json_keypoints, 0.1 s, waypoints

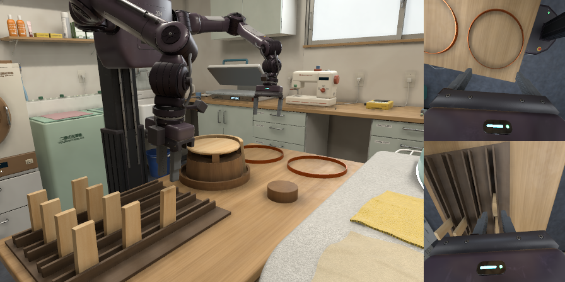R 571 -404 161, -11 0 -99, 99 -10 -11, 30. L 450 357 171, 0 -21 -98, -100 -4 0, 100. Base. Camera 1020 -853 401, -57 78 -26, 81 58 -3
{"right": {"points": [584.4, -404.4, 280.7, 546.2, -401.7, 164.3, 595.8, -406.8, 158.7]}, "left": {"points": [449.3, 382.1, 288.4, 389.7, 354.3, 171.4, 510.0, 359.2, 170.9]}, "base": [0.0, 0.0, 0.000]}

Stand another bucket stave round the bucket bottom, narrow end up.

{"right": {"points": [582.5, -404.3, 258.8, 544.3, -401.6, 142.4, 593.9, -406.7, 136.8]}, "left": {"points": [447.5, 382.3, 288.4, 389.7, 354.6, 170.5, 509.9, 359.4, 171.8]}, "base": [-0.4, -0.3, -0.001]}
